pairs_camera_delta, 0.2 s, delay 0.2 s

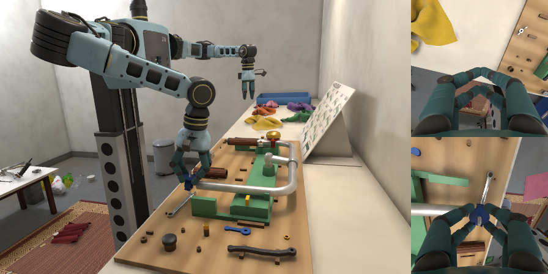R -41 102 668, -11 94 31, -98 -16 12, 15, tips 19 -16 130, 19 15 131, -19 15 131, -19 -15 131. L 216 -202 1292, 6 96 27, -5 27 -96, 0, tips 19 7 127, 19 -3 126, -19 -4 126, -19 6 127. Base. Camera 364, -6 -96 -26

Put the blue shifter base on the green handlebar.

R: position x=+10 y=+1 z=-2 rotation rx=+0.3 ry=-2.1 rz=+0.0 grip=-15 thumb thumb_x=+0 thumb_y=+4 thumb_z=-1 index index_x=+1 index_y=-7 index_z=-2 middle middle_x=+1 middle_y=-9 middle_z=-4 ring ring_x=+1 ring_y=+9 ring_z=-4 | L: position x=+0 y=+0 z=+0 thumb thumb_x=+0 thumb_y=-1 thumb_z=+0 index index_x=+0 index_y=+2 index_z=-1 middle middle_x=+0 middle_y=+3 middle_z=-1 ring ring_x=+0 ring_y=-3 ring_z=-1 | base forward=+0 left=+0 turn_left=+0.0
